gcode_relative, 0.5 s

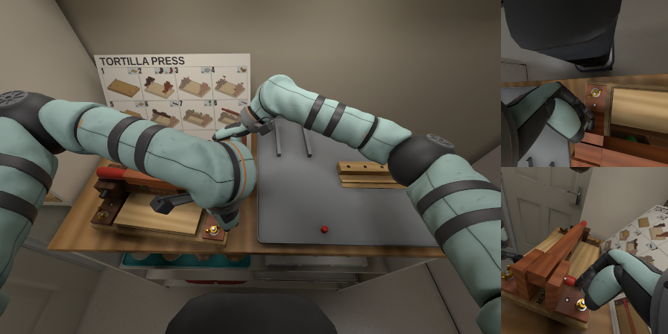R 457 73 113, -45 14 -88, 25 97 3, 0, tips 17 37 68, 15 37 103, 5 37 63. L 333 84 116, 56 47 -68, 45 51 73, 0, tips 17 -37 68, 15 -40 104, 5 -37 62. Base. Camera 144 1 505, 61 1 -79, 1 -100 0

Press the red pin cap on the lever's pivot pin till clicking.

T1 G91 G1 X-8.9 Y0.8 Z0.5
T1 M100 (index) 0.3 1.2 -0.4
T2 G91 G1 X6.1 Y-0.6 Z0.5
T2 M100 (index) -0.7 -4.0 1.5
